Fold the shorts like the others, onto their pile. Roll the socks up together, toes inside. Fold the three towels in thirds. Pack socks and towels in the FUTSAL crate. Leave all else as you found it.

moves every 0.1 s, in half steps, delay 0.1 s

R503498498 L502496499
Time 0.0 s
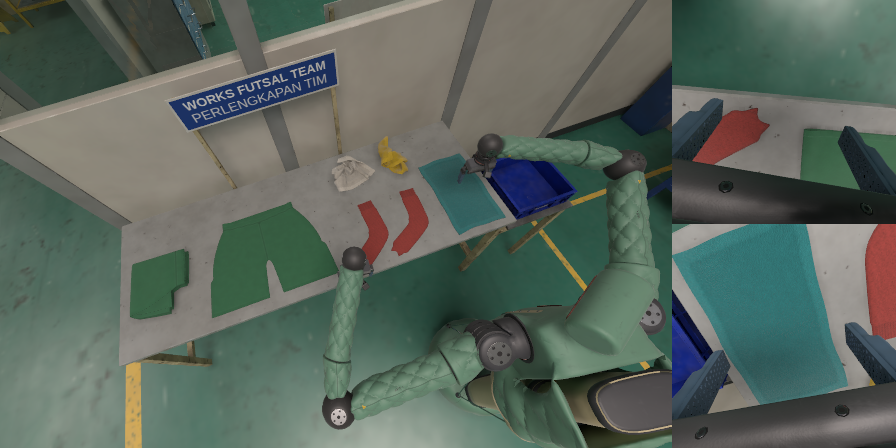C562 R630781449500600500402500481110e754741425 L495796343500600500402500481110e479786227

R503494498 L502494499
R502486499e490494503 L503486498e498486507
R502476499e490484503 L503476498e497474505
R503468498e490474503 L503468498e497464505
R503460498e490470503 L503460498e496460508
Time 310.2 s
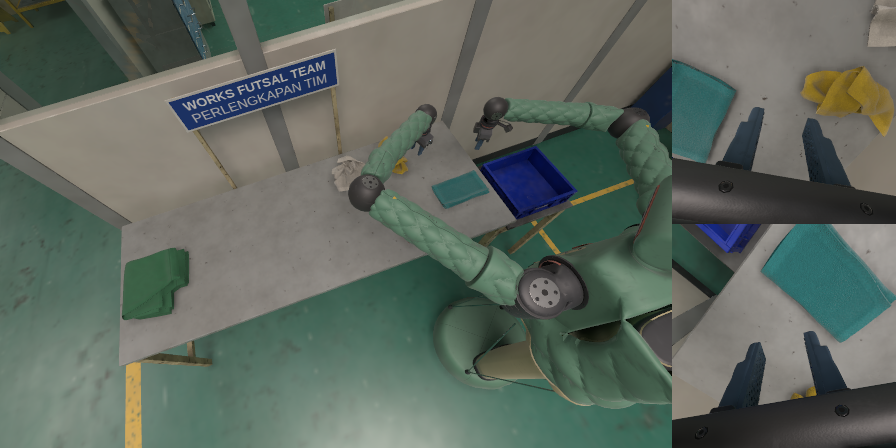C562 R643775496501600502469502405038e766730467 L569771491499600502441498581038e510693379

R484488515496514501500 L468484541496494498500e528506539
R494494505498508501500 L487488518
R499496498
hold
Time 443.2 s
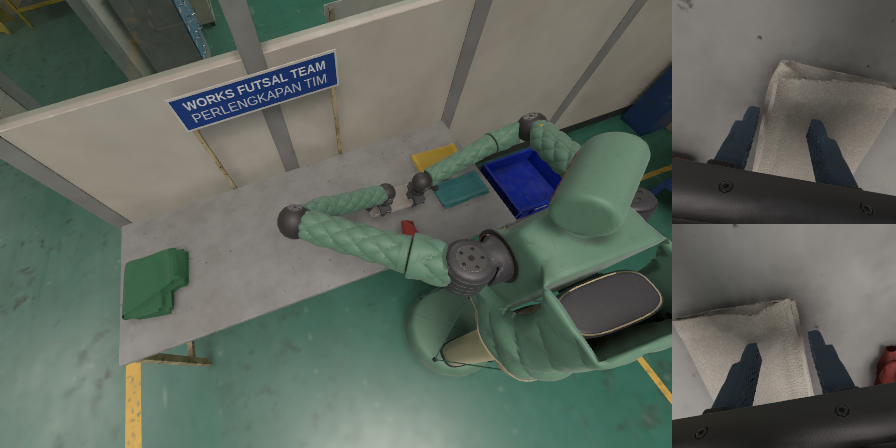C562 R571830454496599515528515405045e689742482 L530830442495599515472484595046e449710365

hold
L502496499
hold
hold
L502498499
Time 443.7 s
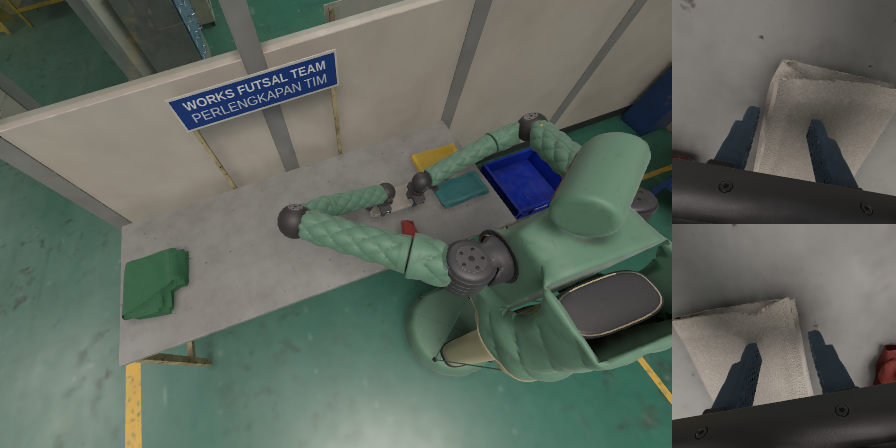C562 R571830454496599515528515405045e689742482 L530830442496599515472485595046e449710365

R502498499
L502498499
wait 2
R502502499 L502502499
R503514500 L502514499
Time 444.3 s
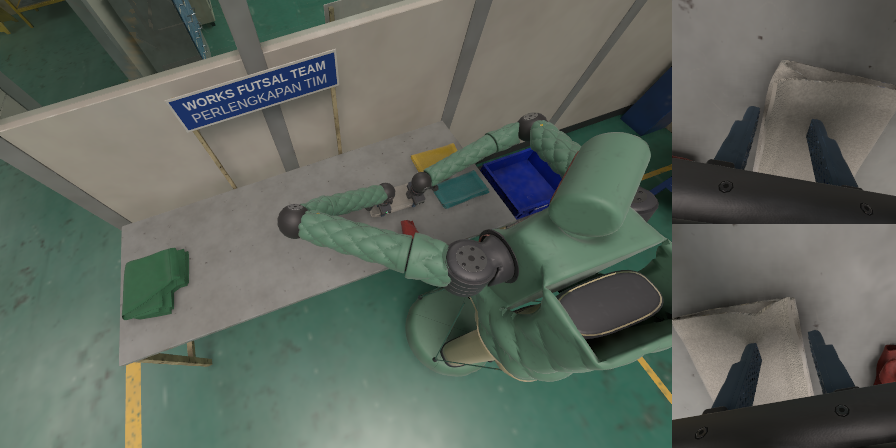C562 R570831454496599515528515405045e689742482 L529831442496599515472485595046e449710365

R503522500 L503522498
R503524500 L503524498
R500524500 L503522498503502500500
R500524500 L503522498
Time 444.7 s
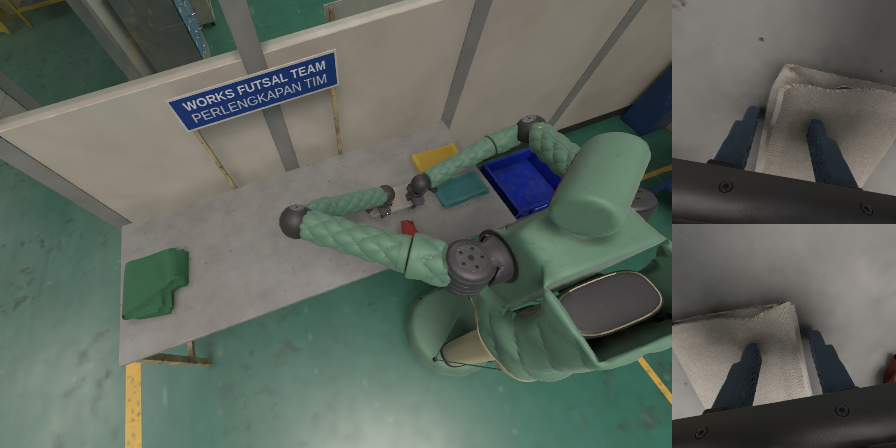C562 R570836454496599515528515405045e688745481 L529836442496599515473484595046e450714366

R502518499
R503510500
R503508500
R504506499
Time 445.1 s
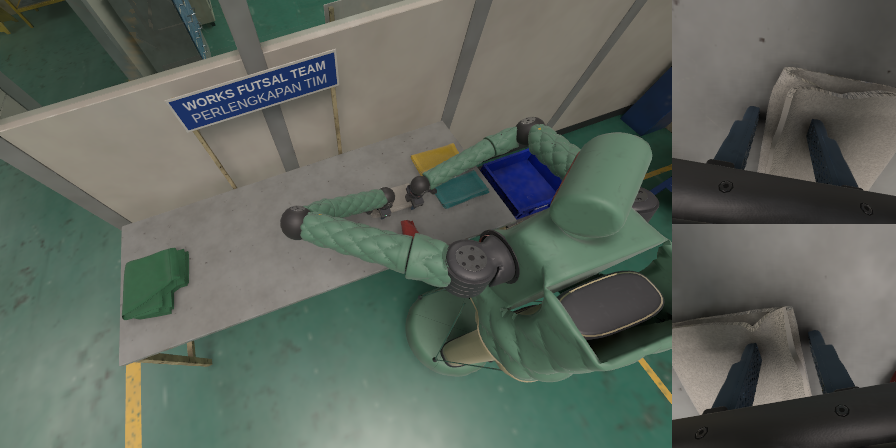C562 R570837454496599515528516405045e688746481 L530837442496599516473483595046e450715366

R504504499
R504502499
hold
hold
R502502503506500501479 L500500503504500502478
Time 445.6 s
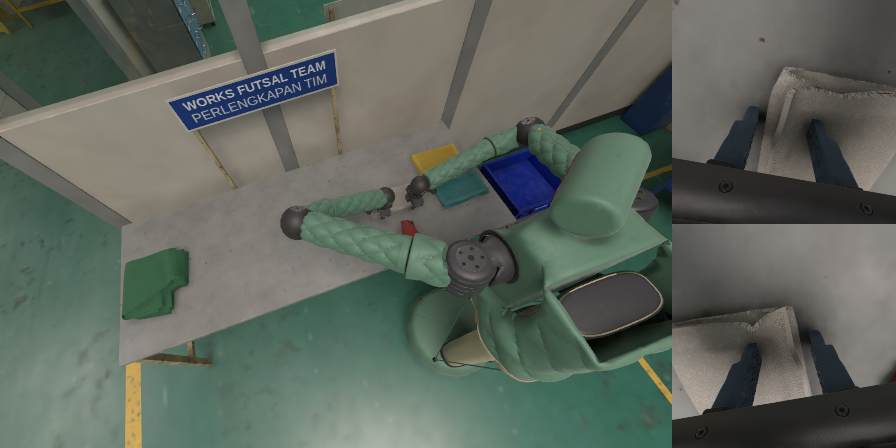C562 R570837454495599515528516405045e688746481 L530837442496599516473484595047e450715366

R499500511512500503500 L497500512514500504500
R498500517515500503500 L496500514514500504500
L496500511510498503500
hold
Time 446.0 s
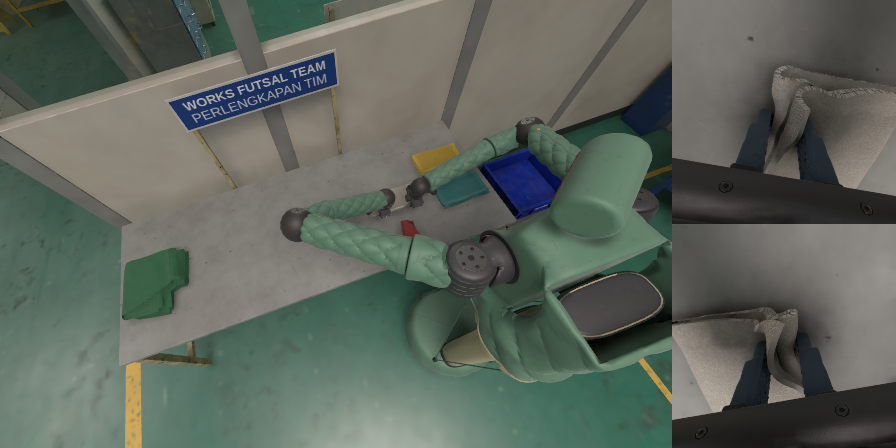C562 R569837456494597523527524407025e687746481 L529837444493597523473476593025e450716365

hold
hold
L503500498
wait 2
R503500500500500500490 L502498499498500501490
R502500506501500502490 L500500503500500500490
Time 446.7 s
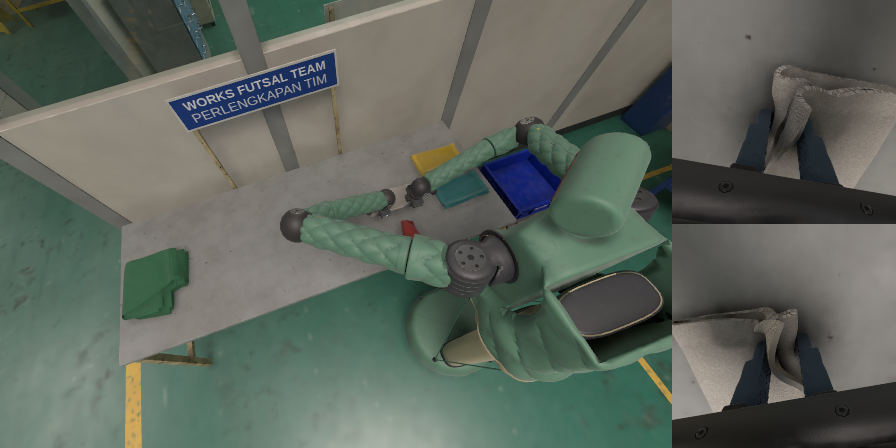C562 R569837456494597523527524407025e687746481 L529837444493597524473475593025e449716365

R500500510501500502490 L499500508500500500490
R502502506500500500492 L499500506500500500492
R502502503500500500492 L501500502500500500492
R503502500500500500493 L500502497500500500495
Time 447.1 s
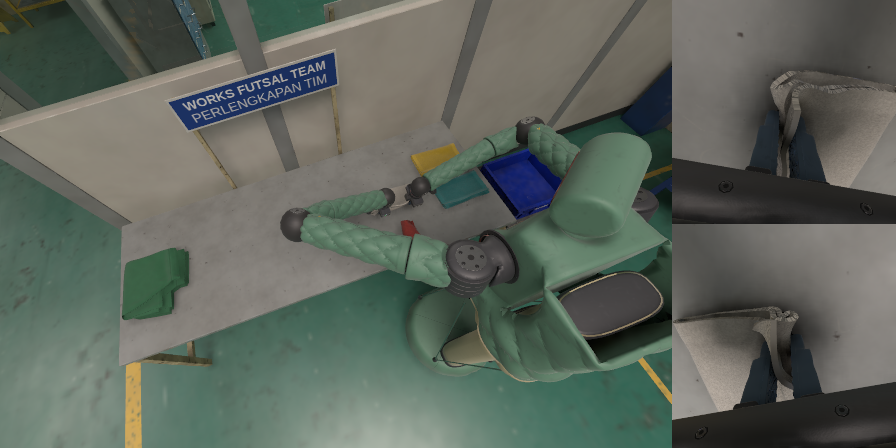C562 R569837458493597524528525407013e687746481 L529837446493597524473475593011e450716365

R504502499500500500493 L500502497498500501495
R504502499499500498494 L500502497498500501495
R504502499499500498494 L502502499498500501495
R504502499500500500494
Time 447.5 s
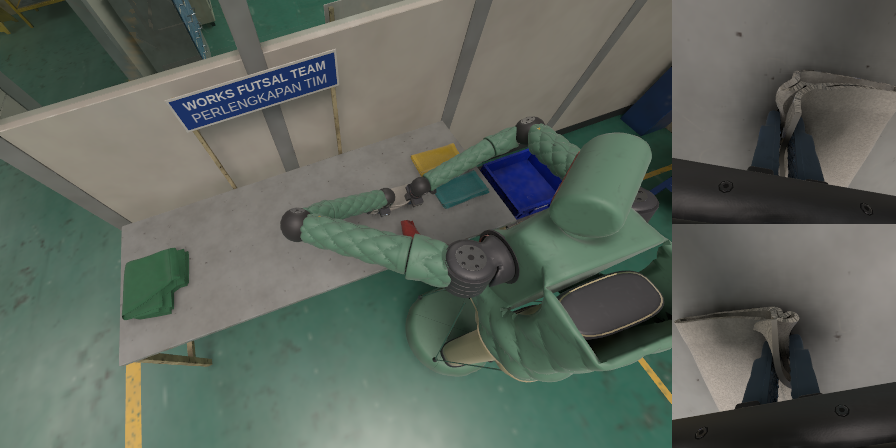C562 R569837458493597524528525407011e687746481 L528837446493597524473475593009e450716365

hold
hold
L500502497500500500500
R504500499
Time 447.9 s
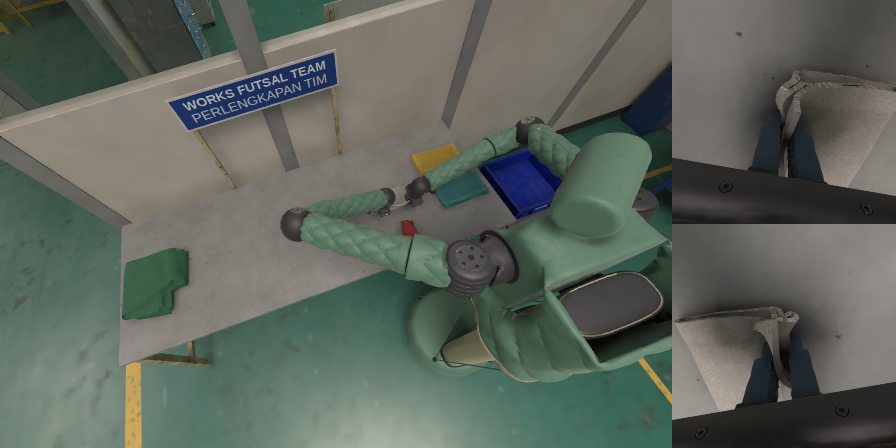C562 R569837458493597524528525407011e687746481 L528836446493597524473475593009e450716365

R503488500496502498500 L500492497497500500500
R504474502 L500478500494500499500
R502456506493500498500 L499460506493500498500
R499444508490500497500 L499446508490500497500
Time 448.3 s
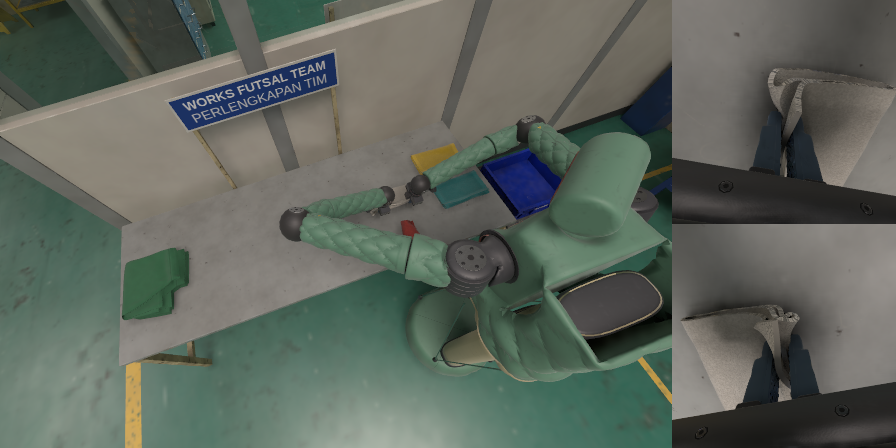C562 R569832459494598521528522406010e688744482 L528833447494597522473477594007e449713365

R497436515490500497500 L497436512490500497500e502462512
R498436520493500498500 L495434519493498498500e504462515
R496442524493500498500 L495440522493498498500e503466513
R494442528493500498500 L493442526492500499500e505472516
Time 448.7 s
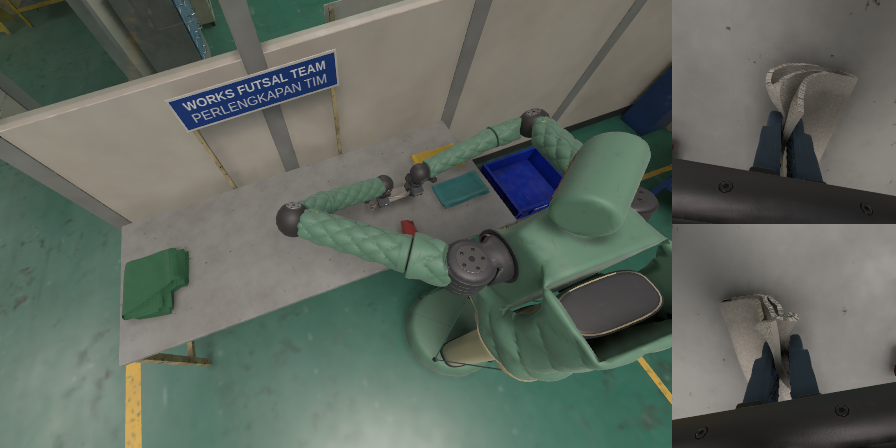C562 R568820463496599515528516405010e689736484 L527820451496599516472483594007e449705365

R492444532493500498500 L492446529492500499500e509470524
R492448532493500498500e494486505 L492448532492500499500e509474524
R493450536492500496500e491476507 L490450536492498499500e510480525
R493448539492500496500e488470507 L493448539490498497500e510480528
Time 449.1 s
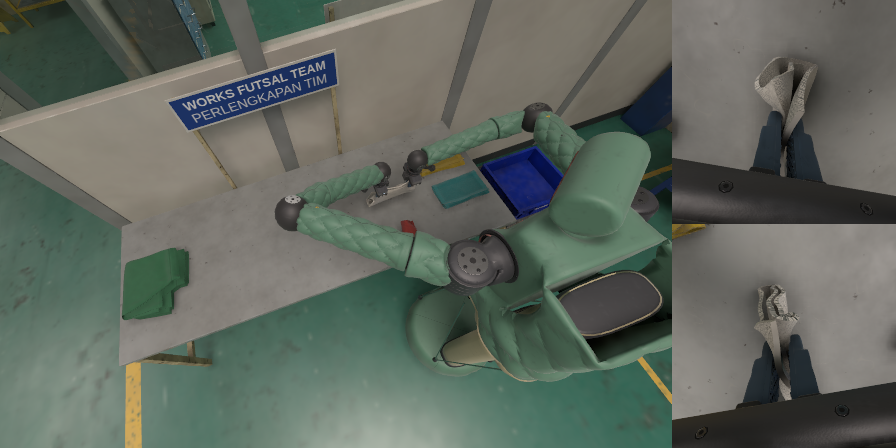C562 R566809470498599510528510405010e689730486 L525809458497599510471489595007e450699368

R493450539492498499500e489472506 L493452536490500497500e514482530
R494452538492498499500e494490502 L495452535493500498500e512484528
R497448538493498498500e493482503 L496448534493498498500
R502446537495498497500e491474505 L502444532493496498500
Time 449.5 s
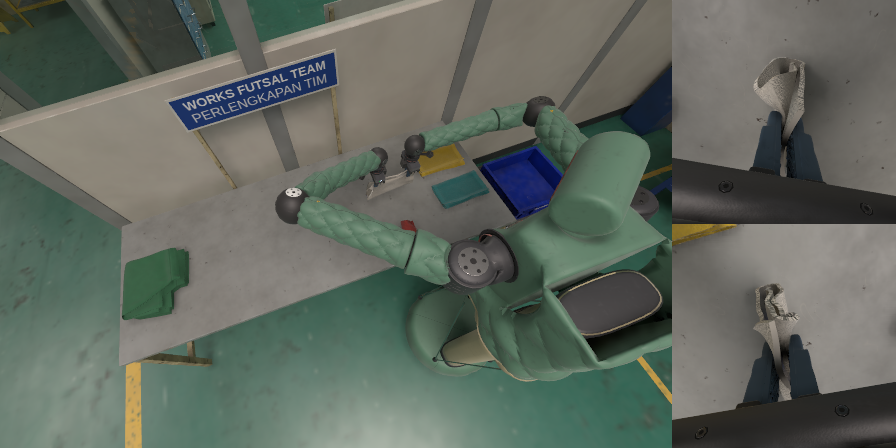C562 R564799479499600504530504405010e689725487 L523799466499600505470495595007e451694372

R506446533496498498500e497472505 L505446529494496499500
R509446531494498499500 L510446528494498499500
R510454525494498499500 L510454522494498499500
R508466517496498498500 L508466514
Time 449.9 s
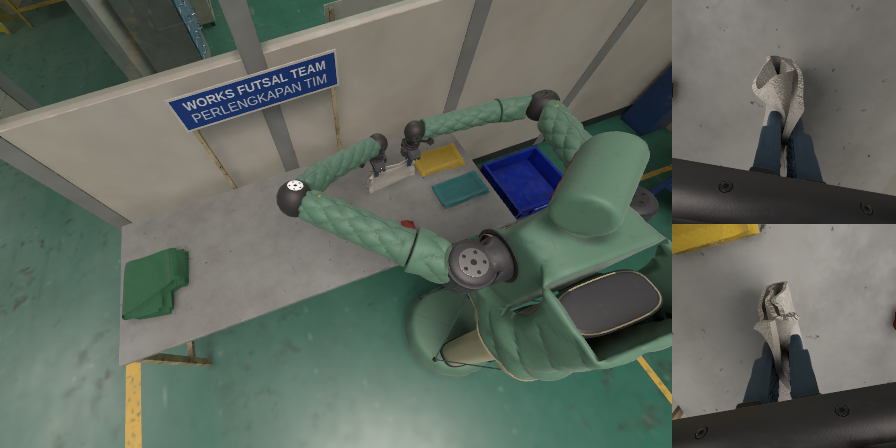C562 R565789485500600500531500405010e691718488 L524789472500600501468499595007e453690375

R506482508 L505482503
L503492500
hold
hold
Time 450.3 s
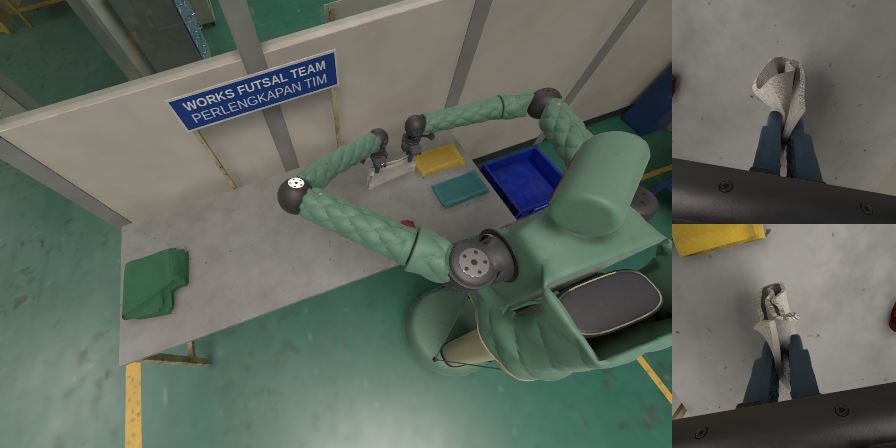C562 R565787487501600499532499405010e691717488 L525787473500600501468500595007e454689376

hold
hold
hold
hold
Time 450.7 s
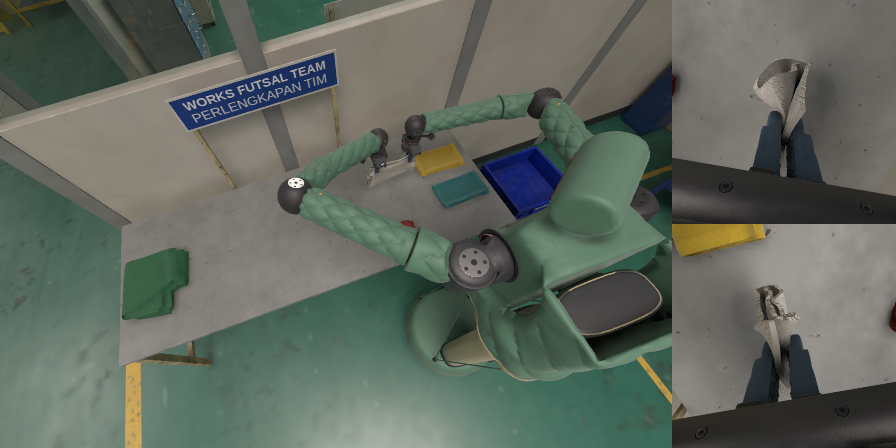C562 R565787487500600499532499405010e691717488 L525787473500600501468499595007e454689376

hold
hold
hold
hold
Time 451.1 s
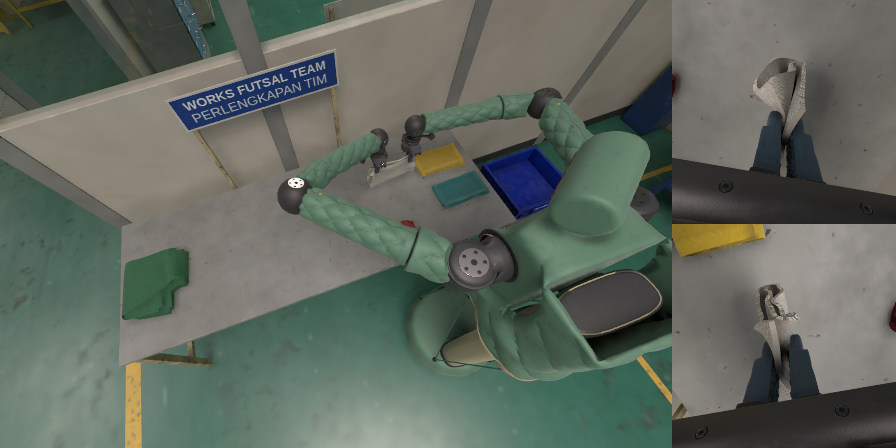C562 R565787487500600499532499405010e691717488 L525787473500600501468499595007e454689376

B500498500
B498490500
B495479500
B492468501
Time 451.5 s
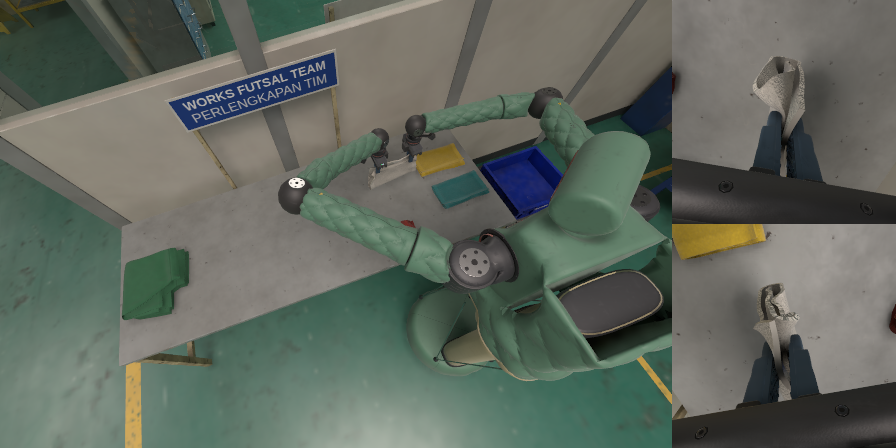C562 R568787487501600499532499405010e696717489 L528788473501600501468500595007e458689377

L513492497498500501500 B490458501
B488450501
B487443501
B486439500
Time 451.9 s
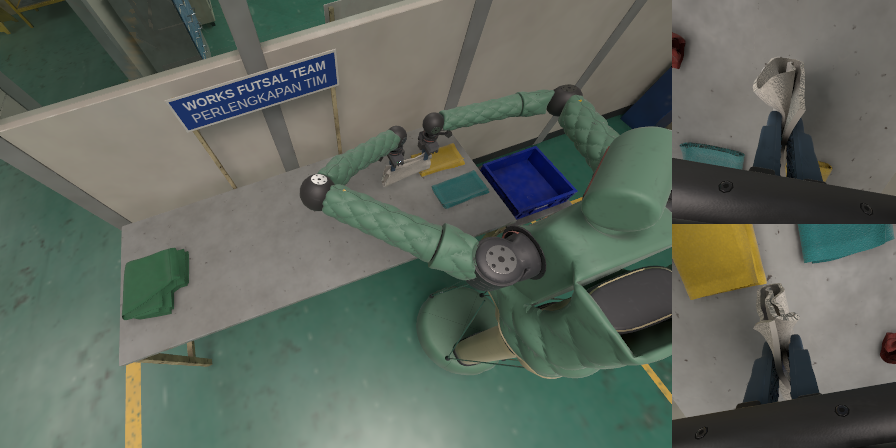C562 R591786489500600499532499405010e717717491 L551786475500600500468500595007e479689379

B485437499
B483435499
B484436500
B485441500
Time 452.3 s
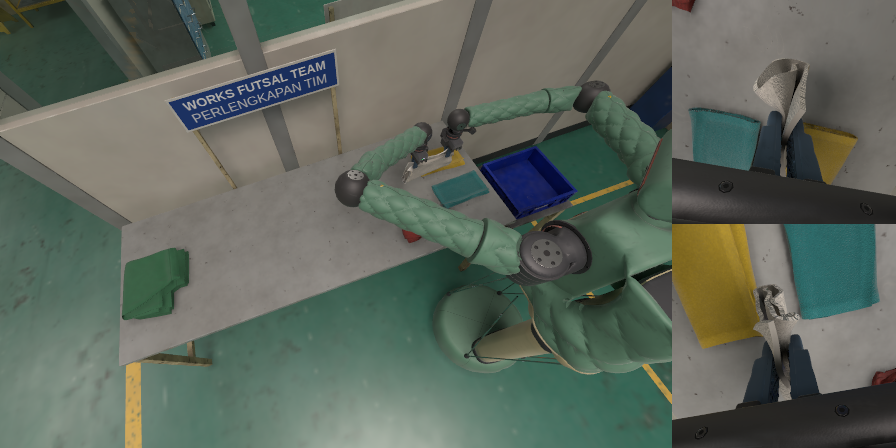C562 R618787491500600499532499405010e743718493 L577787477501600500468500595007e506689380

B487447499
B488453499
B491463500
B493472500
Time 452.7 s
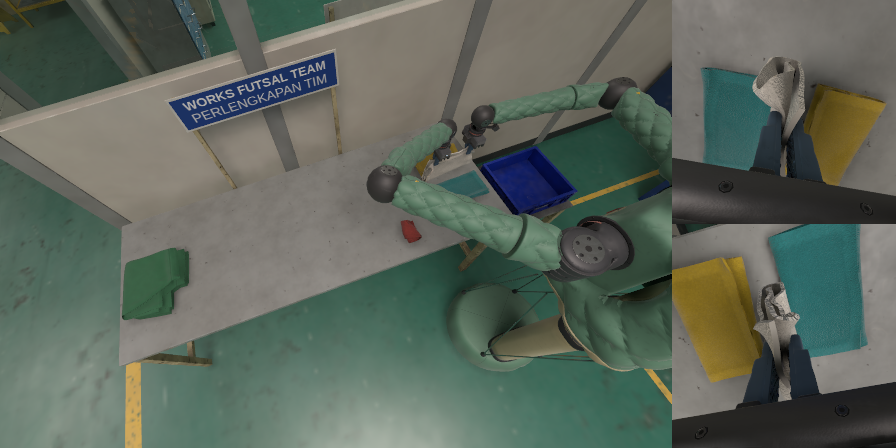C562 R639787493500600499532499405010e764718495 L599787479500600500468500595007e527689382

B496483500
hold
hold
hold
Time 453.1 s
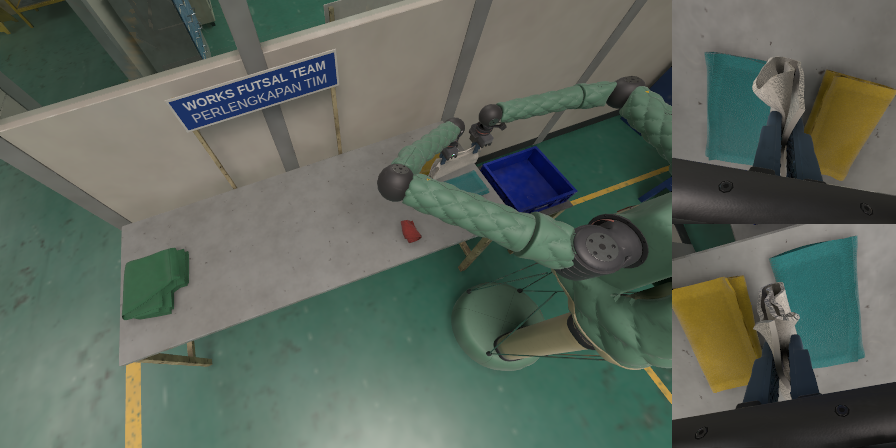C562 R643787494500600499532499405010e768718496 L603787480500600500468500595007e531689383

hold
hold
hold
hold
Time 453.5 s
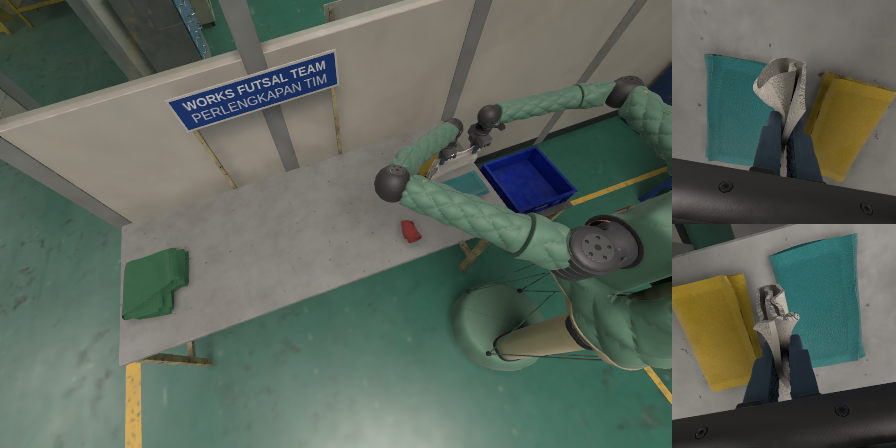C562 R643787494500600499532499405010e769717495 L602787480501600500468500595007e532689383

hold
hold
hold
L503496498500500500500
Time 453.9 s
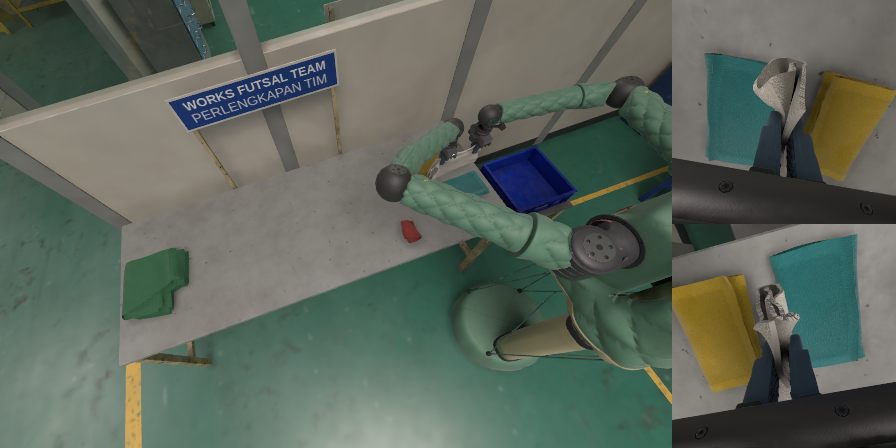C562 R642787494501600499532499405010e768717496 L602787480501600500468500595007e531689383

L504496499
hold
hold
hold
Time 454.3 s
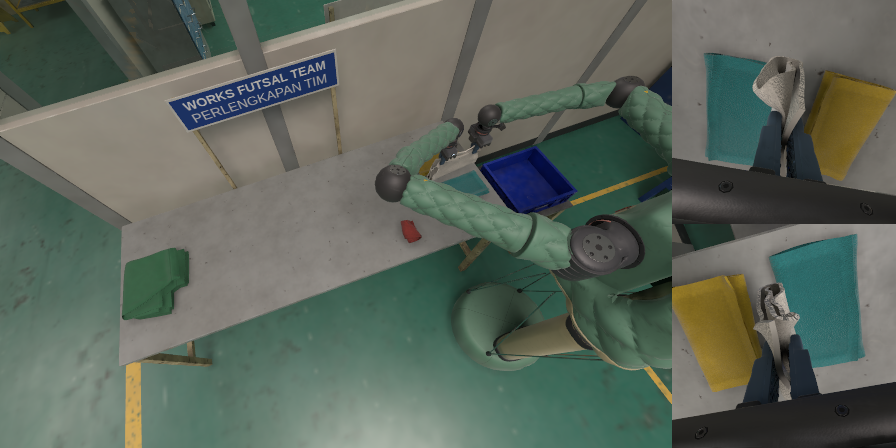C562 R643787494500600499532499405010e768717496 L603787480501600501468500595007e531689383

hold
hold
hold
hold
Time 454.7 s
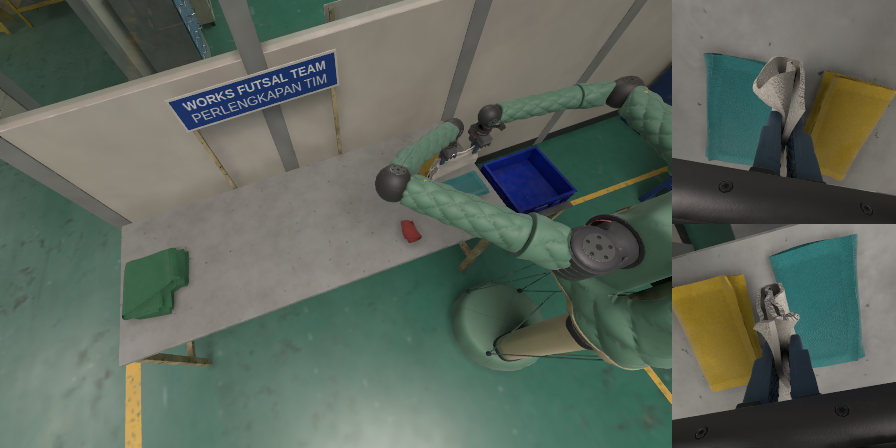C562 R642787494501600499532499405010e768717496 L602787480501600501468500595007e531689383

R514496512 L513496510
R526496526 L524494524
R538494544 L538494544
R549494555 L548494557
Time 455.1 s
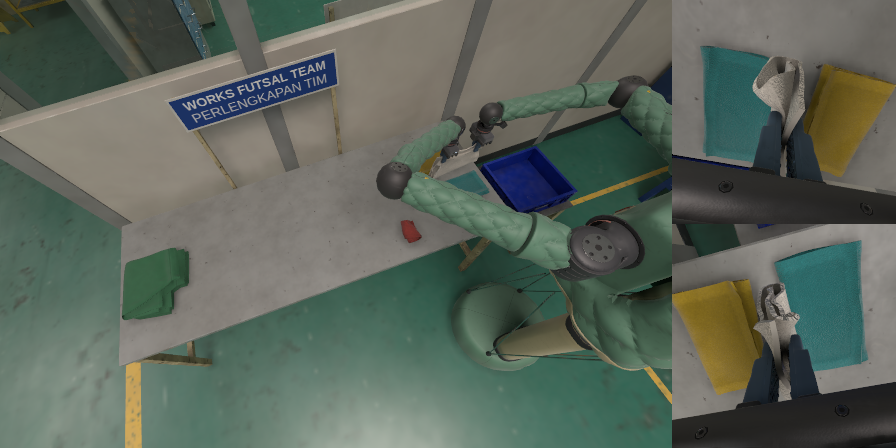C562 R647786499501600499532499405010e773717495 L607786485501600501468500595007e535689389

R552494558 L552496558e548504577
R555496559e534496498 L555494559
R554494554 L553492557
R555490556 L554492554
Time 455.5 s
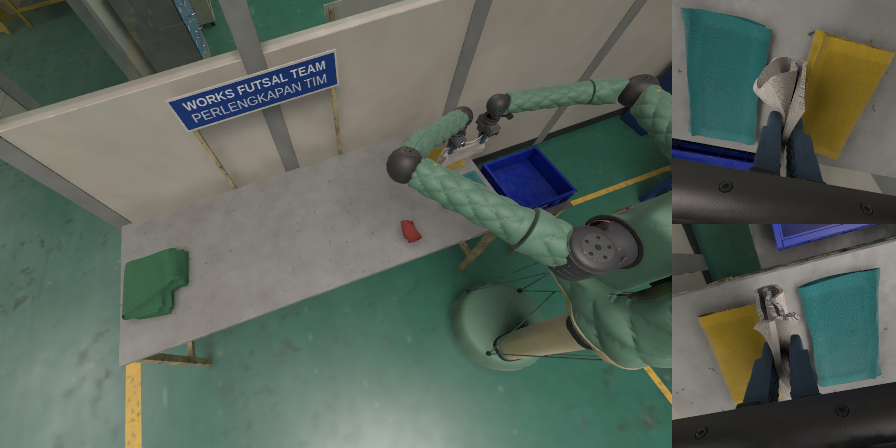C562 R658786512500600499532499405010e782715495 L618786498501600500468500595007e544688403

R556498550 L554498552
R558496553 L555494553
R558496553e533500494 L558496551
R560496552501500502500e529498495 L561496551
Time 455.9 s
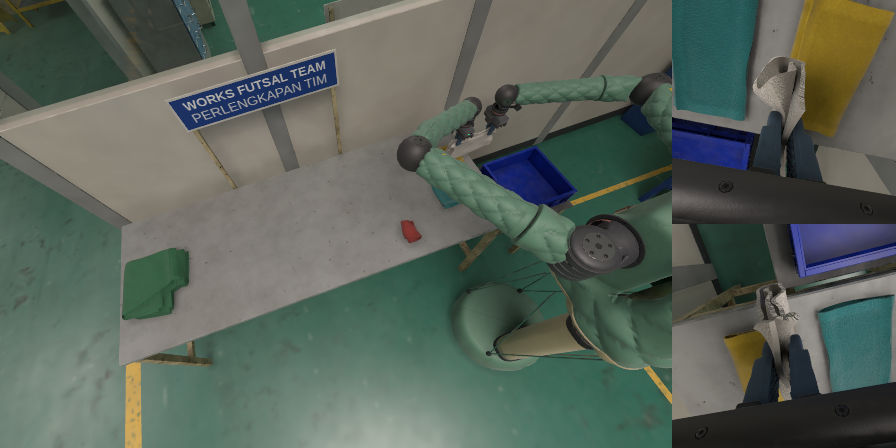C562 R669786523500600499532499405010e792715494 L629786510501600500468500595007e554690415

R562496548e529498495 L561496551
R562498545 L560496547
R562496545 L561496544e570516562
R563496547 L563496544
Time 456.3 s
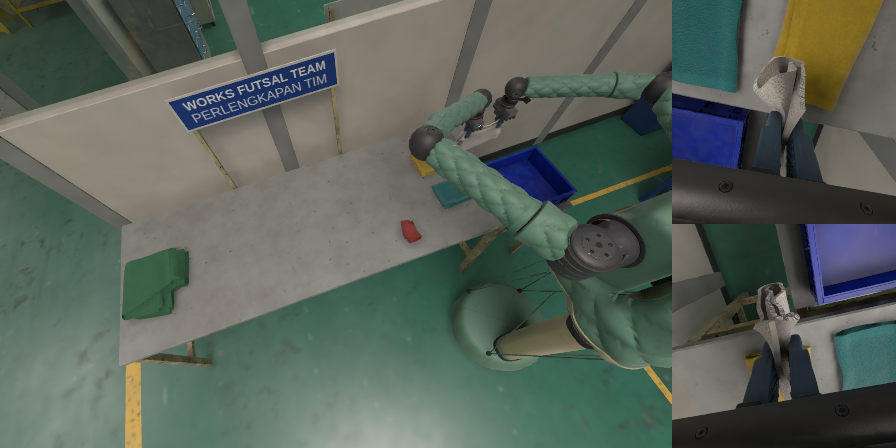C562 R682786534499600500532500405010e802714491 L642786520500600500468500595007e565691426

R563498544e521502494 L565496546
R562498543e522498493 L562498543
R565498543502500499500 L565498543
R567500542 L565502540
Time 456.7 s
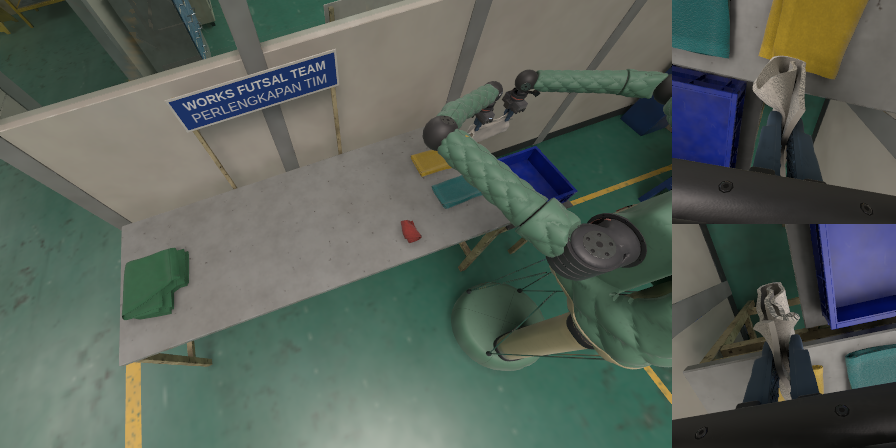C562 R697786544500600500532500405010e810713489 L656786531500600500468500595007e579693436

R562498540 L564498538
R564498538 L563498537e581528548
R566498537 L563500537e586526544
R568498538e513506494 L567500536e589526544
